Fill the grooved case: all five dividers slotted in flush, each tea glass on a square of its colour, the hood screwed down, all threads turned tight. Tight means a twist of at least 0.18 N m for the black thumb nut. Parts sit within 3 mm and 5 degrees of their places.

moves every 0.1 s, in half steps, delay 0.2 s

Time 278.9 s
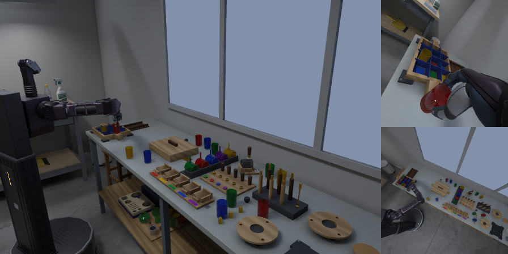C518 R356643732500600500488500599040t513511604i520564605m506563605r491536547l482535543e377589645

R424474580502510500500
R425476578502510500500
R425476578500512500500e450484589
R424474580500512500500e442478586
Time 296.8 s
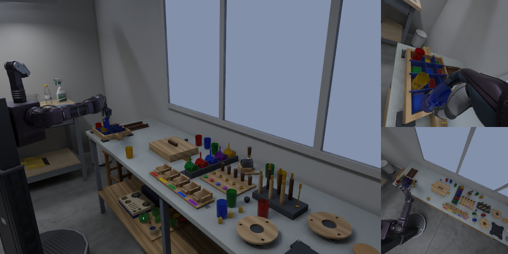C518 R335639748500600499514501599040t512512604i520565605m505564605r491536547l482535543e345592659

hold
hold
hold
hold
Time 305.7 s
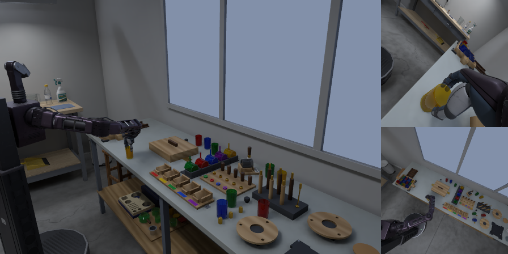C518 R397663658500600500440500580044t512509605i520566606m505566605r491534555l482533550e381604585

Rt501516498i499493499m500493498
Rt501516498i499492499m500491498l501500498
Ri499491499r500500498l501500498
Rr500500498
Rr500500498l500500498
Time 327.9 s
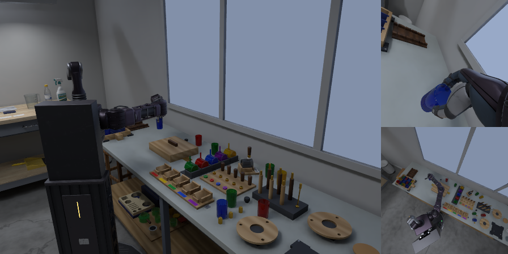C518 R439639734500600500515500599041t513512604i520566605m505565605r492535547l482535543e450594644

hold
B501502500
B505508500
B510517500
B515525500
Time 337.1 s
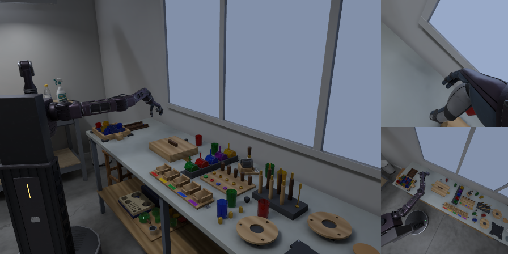C518 R433631741500600500580500560059t513504604i520575605m505575605r492534556l482533550e388591664

B478479500
B475476500
B472472500
B468470501
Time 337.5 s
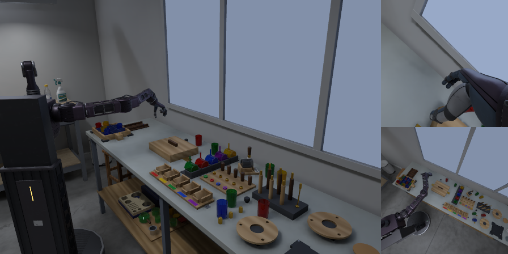C518 R443631731500600500580500560059t513504604i520575605m505575605r492534556l482533550e399591653

B465466501
B463464500
B460461500
B458460500
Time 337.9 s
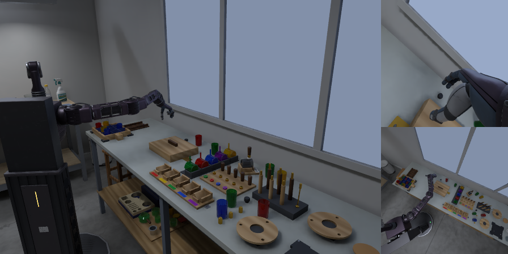C518 R458631717500600500580500560059t513504604i520575605m505575605r492534556l482533550e414591639

B455457500
B454456500
B452454501
B451452501
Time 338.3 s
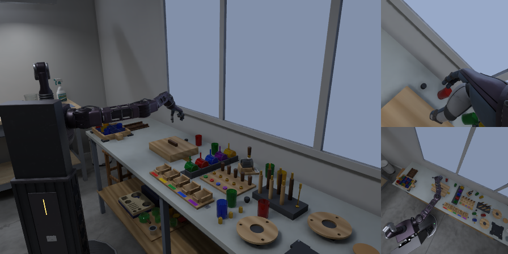C518 R475631701500600500580500560059t513504604i520575605m505575605r492534556l482533550e428591626

B449450500
B447450500
B447450500
B447449500
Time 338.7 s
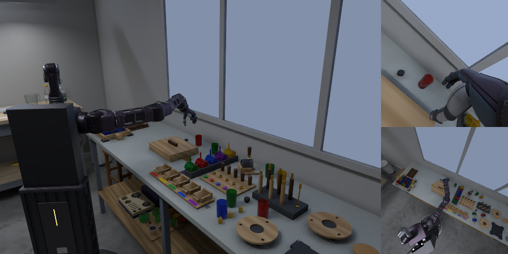C518 R501631678500600500580500560059t513504604i520575605m505575605r492534556l482533550e456591600

B446448500
B447449501
B448450501
B447449500
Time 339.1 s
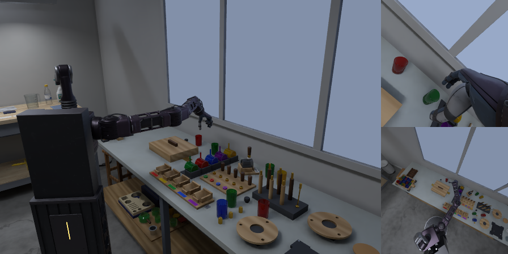C518 R521631658500600500580500560059t513504604i520575605m505575605r492534556l482533550e474591583

B448450500
B450451500
B451453500
B452454500
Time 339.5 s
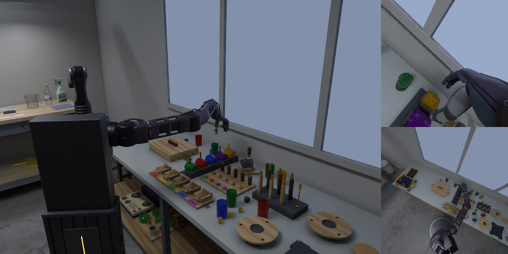C518 R544631636500600500580500560059t513504604i520575605m505575605r492534556l482533550e497591562

B454456501
B457458501
B459460500
B461463500
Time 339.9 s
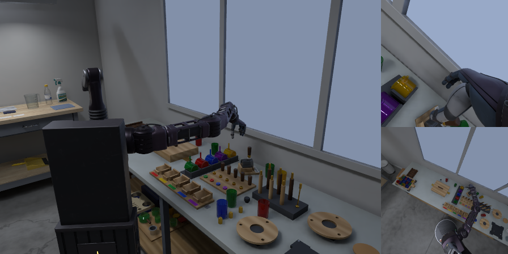C518 R567631615500600500580500561059t513504604i520575605m505575605r492534556l482533550e523591538

B464465500
B467468500
R496498500 B470471500
B474475500
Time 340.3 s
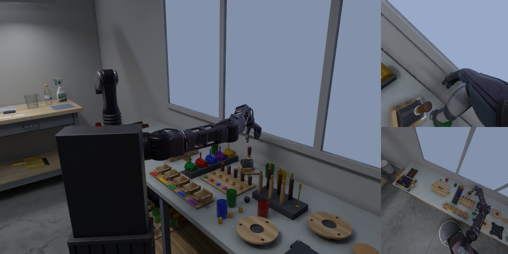C518 R584631600500600500580500561059t513504604i520575605m505575605r492534556l482533550e540591522

B477478500
B480481500
B483484501
B487488501
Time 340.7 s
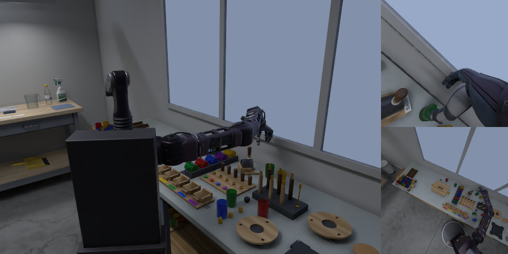C518 R594631590500600500580500561059t513504604i520575605m505575605r492534556l482533550e550591512

B491491500
B495495500
hold
hold
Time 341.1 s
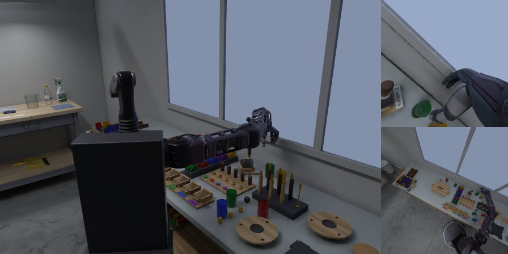C518 R599631586500600500579500561059t513504604i520575605m505575605r492534556l482533550e555591508

hold
hold
hold
R498510496
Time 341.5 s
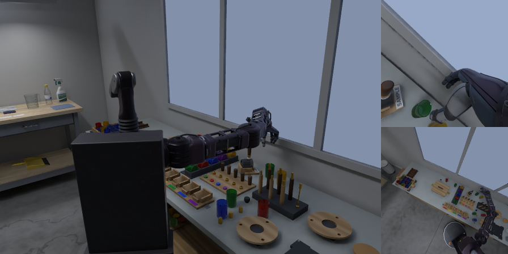C518 R598631586500600500579500561059t513504604i520575605m505575605r492534556l482533550e555591508

R501528494
R503554490
R506574487500502500500
R506586485
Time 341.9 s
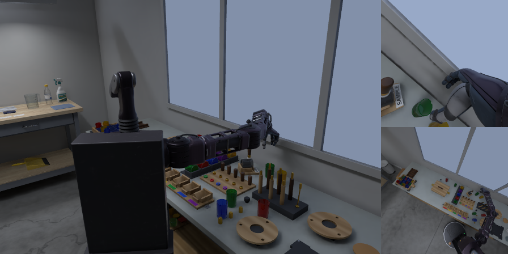C518 R599636585500600500580500561059t513504604i520575605m505575605r492534556l482533550e555593508

R506584485
R506564487
R503542490
R498518496
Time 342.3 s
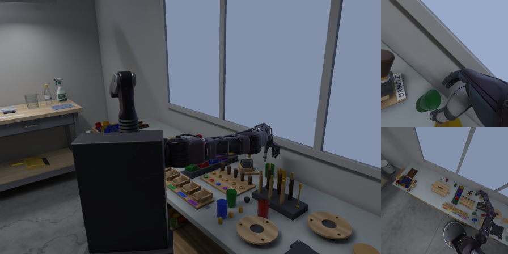C518 R601653583500600500580500560059t513504604i520575605m505575605r492534556l482533550e555598507

hold
R496498500500502500500
R498498498
hold
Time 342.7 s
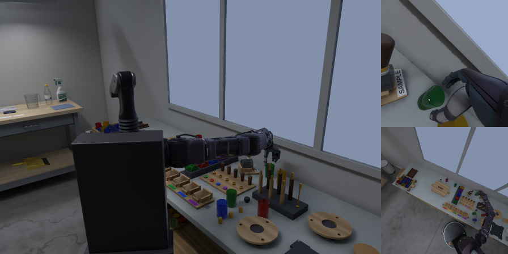C518 R601656582500600500580500560059t513504604i520575605m505575605r492534556l482533550e555599507

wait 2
R500506502t500498500i500502500m500502500
R501514506
R499522506
R500526502
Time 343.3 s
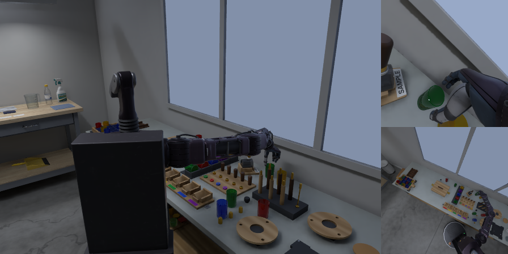C518 R601656582500600500580500559059t513503604i520575605m505575605r492534556l482533550e555599507

R498524500500500498500
R498520498
hold
hold
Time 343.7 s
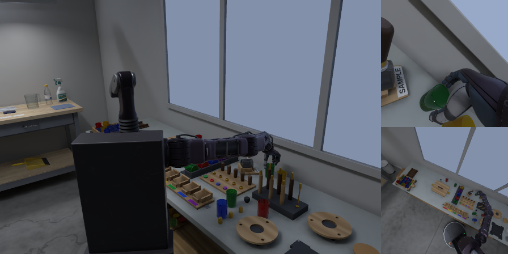C518 R602662583500600500580500559062t513502604i520577605m505577605r492534556l482533550e553602510

R496498500
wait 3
R498500498t500506500i500495500m500495500
hold
Ri500495500m500495500
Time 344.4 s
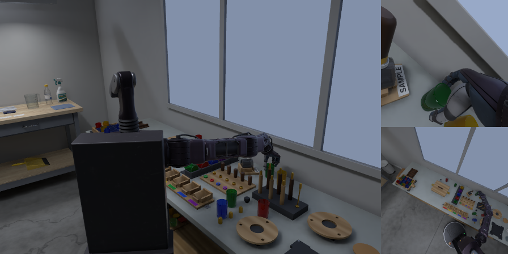C518 R602663583500600500580500559062t513502604i520577605m505577605r492534556l482533550e553603510

Rt500505500i500495500m500495500
Rt500505500i500495500m500495500
Ri500495500m500495500
Rt500504500i500495500m500495500
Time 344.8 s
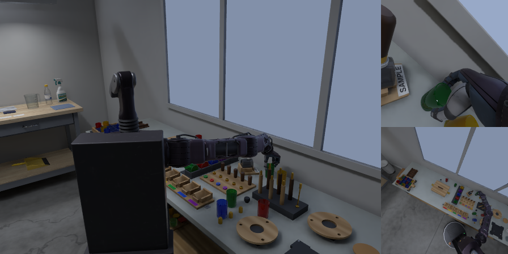C518 R602663583500600500580500559050t513508604i520571605m505571605r492534556l482533550e553603510

Rt500499500i499500500m500495500
Rt500502500i499499500m500499500
Rt500509499i499497499m500498499r500500499l500500499
Rt501516498i500493499m500496498r500500497l500500498
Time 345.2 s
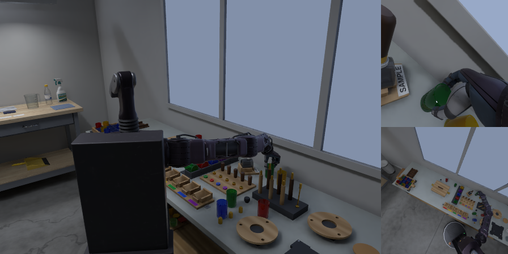C518 R602663583500600500580500559044t513510604i520567605m505565605r492534556l482533550e553603510

Rt501516498i500493499m500494498
Rt501516497i499491499m500492498l501500498
Rt501515498r500500498l501500498
Rr500500498
Rr500500498l500500498
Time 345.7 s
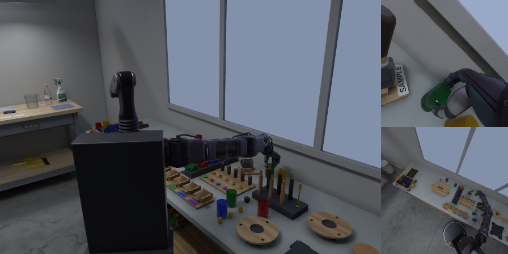C518 R602663583500600500580500559041t513513604i520566605m505566605r492533552l483533547e553603510

hold
R496490498r500500498l500500498
R496474498
R498450500
R498426498r500501498l500501499
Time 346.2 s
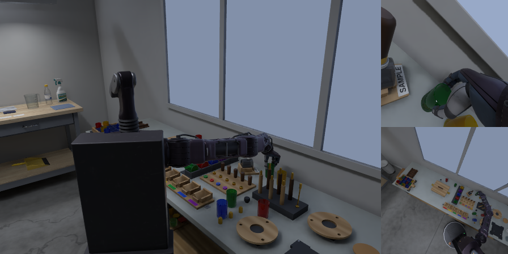C518 R602661583500600500580500559041t513512604i520566605m505565605r492533550l482533545e553602510

R498410498
R496404498
R496404498
R494404499500498500500
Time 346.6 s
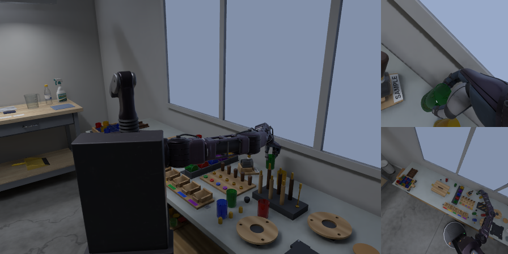C518 R602645583501600500580500559041t513512604i520566605m505565605r492534548l482534544e555596507

R485404504m500493499r499501499l500501499
R473406509500494500500e495462509
R454418517500490500500
R433434527500486500500
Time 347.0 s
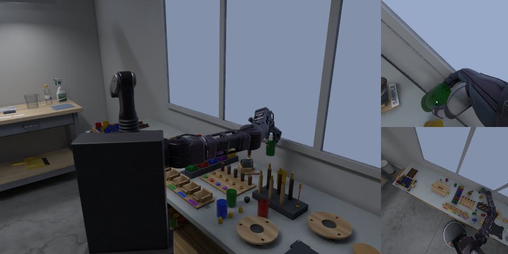C518 R599625584500600500579500561041t513512604i520566605m505565605r491535547l482535543e555590507

R414458534500482500500
R403480539500480500500
R397496541498478500500
R395504542500476500500
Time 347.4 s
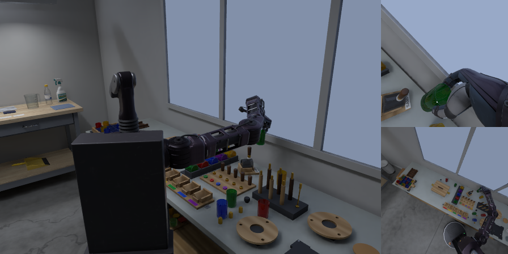C518 R583616591501600500571499570041t513512604i520566605m505565605r491535547l482535543e554587509

R395506542500476502500
R395506542500476502500e480496532
R397506541500478500500e478494534
R395504540500478500500
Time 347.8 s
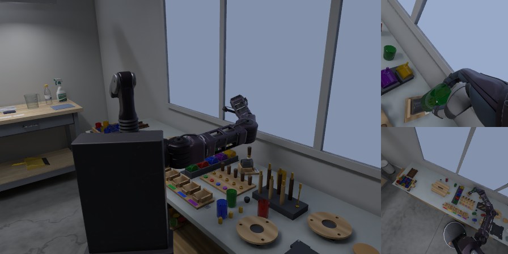C518 R562617600500600500559500581041t513512604i520566605m505565605r491535547l482535543e551587514

R395504540500476500500
R395506542500476502500
R397506543500476502500
R395506540502478500500
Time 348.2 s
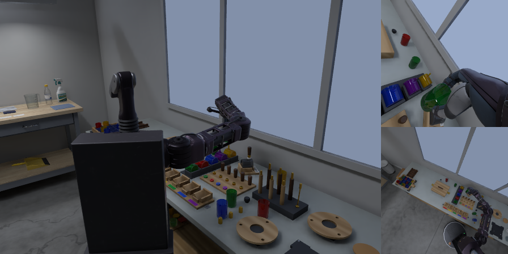C518 R541619609500600499545500589041t513512604i520566605m505565605r491535547l482535543e545587523

R395506540502478500500e455496543
R395504540500476500500
R397504541500476500500
R397508541500478500500
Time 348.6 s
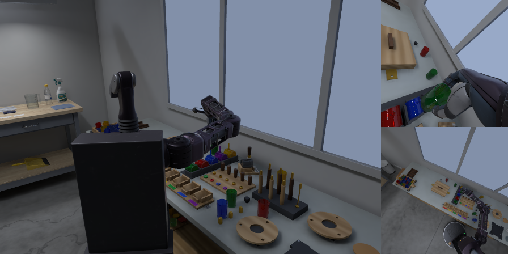C518 R520620618500600500529500596041t513512604i520566605m505565605r491535547l482535543e535586532

R405524538502480500500
R422550529502484500500
R450564518500488500500
R475554507
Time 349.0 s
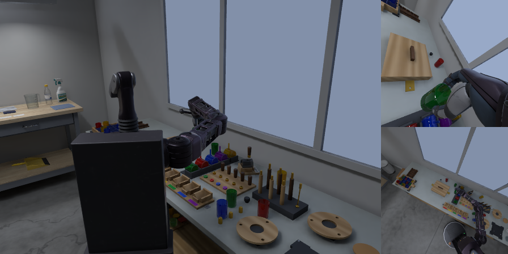C518 R503624626500600500517500599041t513512604i520566605m505565605r491535547l482535543e525587539

R492532499
R496514496
hold
R498498498
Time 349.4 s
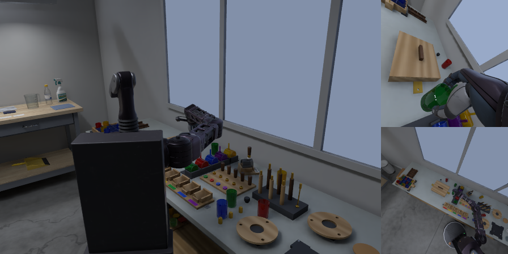C518 R498634627500600499513501599041t513512604i520566605m505565605r491535547l482535543e521593542

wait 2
R498498498
hold
B502502500
B505505500
B508510500
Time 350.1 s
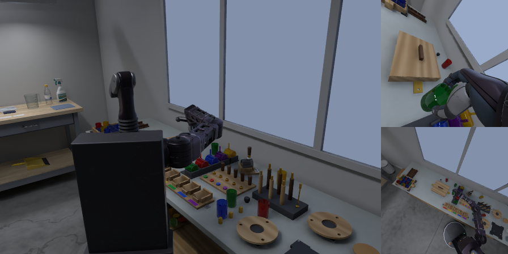C518 R498634627500600499513501599041t513512604i520566605m505565605r491535547l482535543e521593542

B512514500
B515517500
B518520500
B522524500
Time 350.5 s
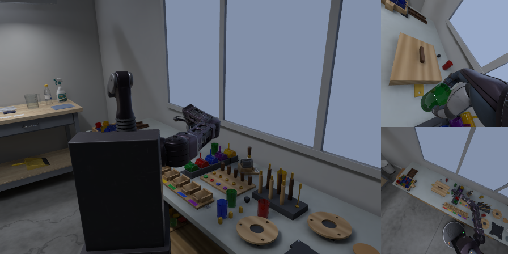C518 R493634631500600499513500599041t513512604i520566605m505565605r491535547l482535543e515593547

B525528500
B527531500
B530535500
B533537500
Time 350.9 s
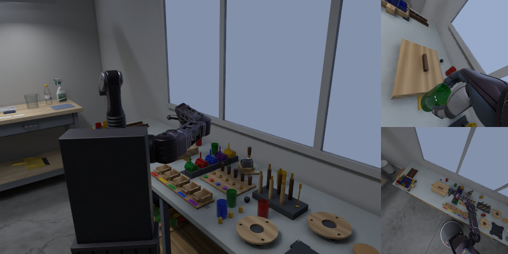C518 R482634641500600499513501599041t513512604i520566605m505565605r491535547l482535543e502593556

B535539501
B538543501
B540545500
B542547500
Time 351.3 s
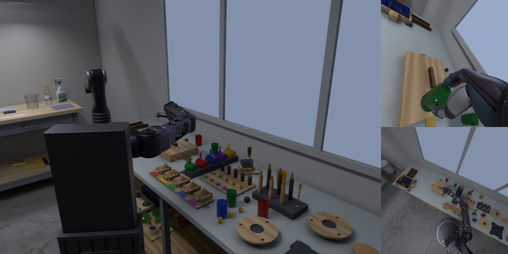C518 R464634654500600499513501599041t513512604i520566605m505565605r491535547l482535543e484593571

B543548500
B545550500
B546552500
B547554500
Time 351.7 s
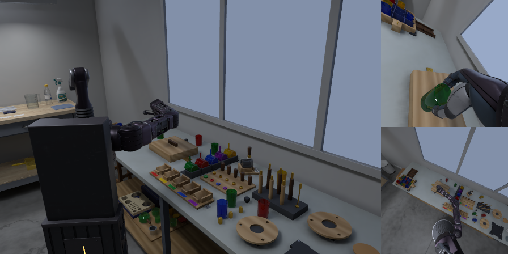C518 R442634672500600499513501599041t513512604i520566605m505565605r491535547l482535543e462593588

B548554500
B550556500
B549556501
B549556501
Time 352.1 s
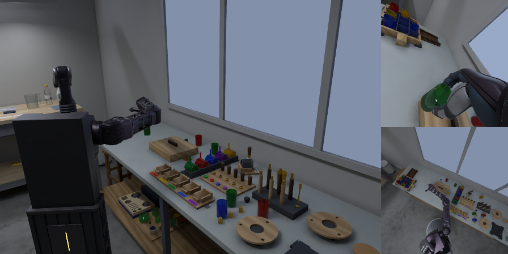C518 R417634691500600499513501599041t513512604i520566605m505565605r491535547l482535543e437593608

B549555500
B549555500
B548554500
B546552500
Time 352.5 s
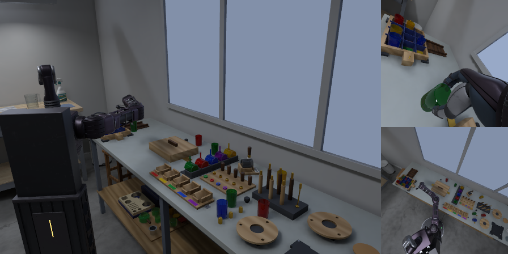C518 R394634709500600499513501599041t513512604i520566605m505565605r491535547l482535543e417593623

B545551500
B544550500
B544549500
B541546500
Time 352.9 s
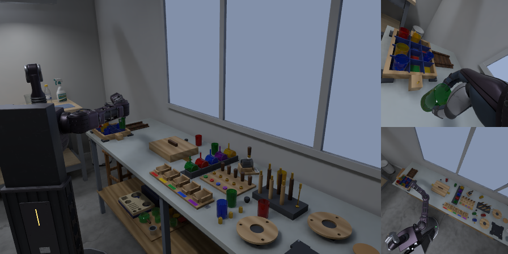C518 R367634730500600499513501599041t513512604i520566605m505565605r491535547l482535543e387593647

B540545501
B537542500
B535539500
B532536500
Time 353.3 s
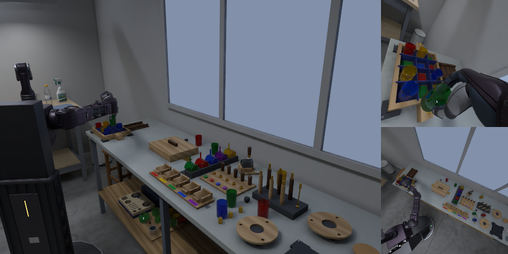C518 R345634747500600499513501599041t513512604i520566605m505565605r491535547l482535543e366593663

B529533500
B526530500
B524527500
B521523500
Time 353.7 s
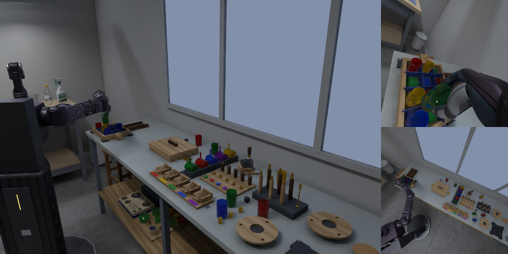C518 R329634760500600499513501599041t513512604i520566605m505565605r491535547l482535543e351593675

B517519500
B513515501
B510512500
B508509500
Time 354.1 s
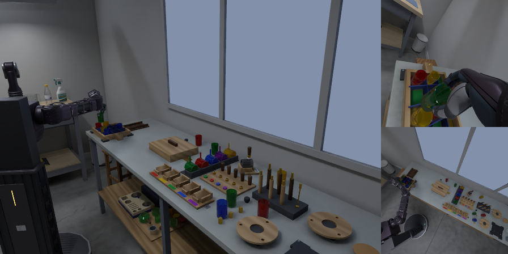C518 R319635768500600499513501599041t513512604i520566605m505565605r491535547l482535543e341593683

hold
hold
hold
hold
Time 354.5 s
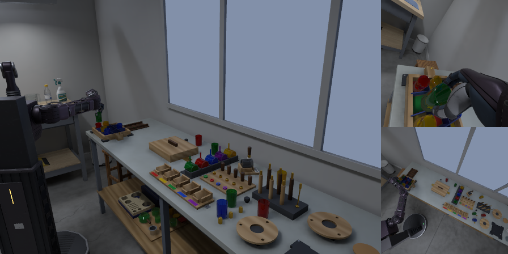C518 R315634771500600499513501599041t513512604i520566605m505565605r491535547l482535543e339593685

hold
hold
R498498498
hold
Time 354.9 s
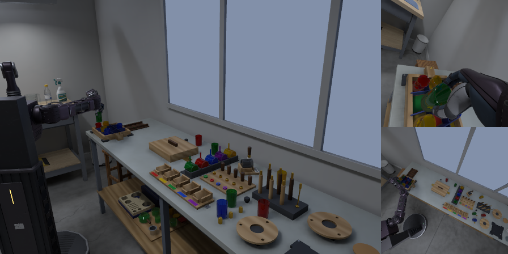C518 R315634770500600499513501599041t513512604i520566605m505565605r491535547l482535543e339593685

hold
Rt500516497r500501500
hold
hold
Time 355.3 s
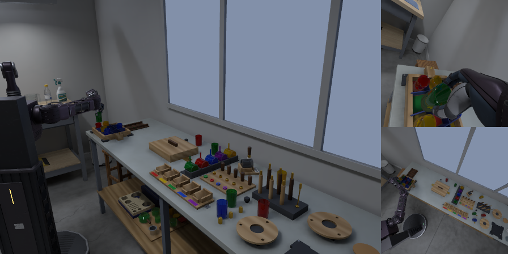C518 R316634770500600499513501599041t513512604i520566605m505565605r491535547l482535543e339593685

R499512506
R500528516
R499548522
R500562520
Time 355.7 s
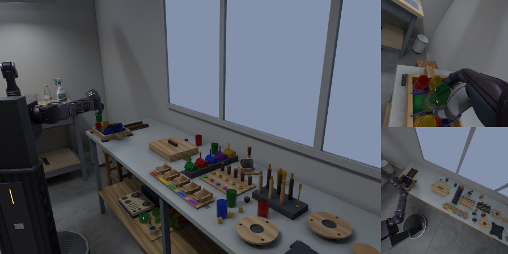C518 R316636771500600499513501599041t512512604i520566605m505565605r491536547l482535543e337595685

R501572510
R500572502
R498566498
R498558496
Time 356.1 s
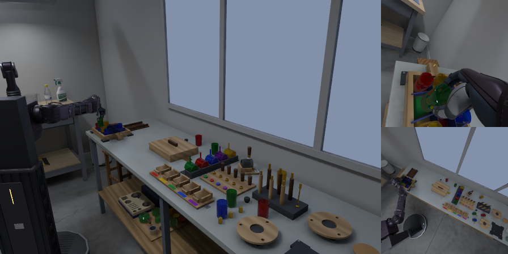C518 R316650775500600499513501599041t512512604i520566605m505565605r491536547l482535543e332602687

R498542498
R498524498
hold
hold
